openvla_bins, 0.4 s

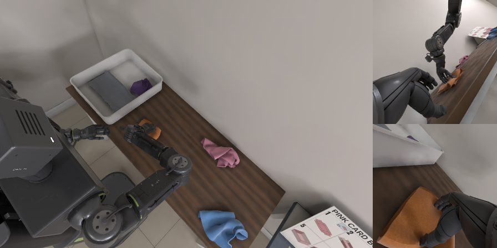R -228 49 1076, -13 45 88, 54 -71 44, 68, tips 12 -1 104, 17 80 105, 3 80 105, -10 80 102, -24 80 90. L -431 64 1010, 59 19 79, -77 45 46, 46, tips 12 -11 104, 18 -69 105, 3 -69 105, -11 -69 102, -23 -70 91. Base. Camera 1828, 13 -45 -89

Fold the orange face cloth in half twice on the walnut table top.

125 130 127 131 113 99 216 128 128 128 129 128 128 128 128 128 128 128 128 128 128 128 128 128 128 128 128 128 145 128 128 128 128 128 128 128 128 128 128 128 128 128 128 128 128 128 128
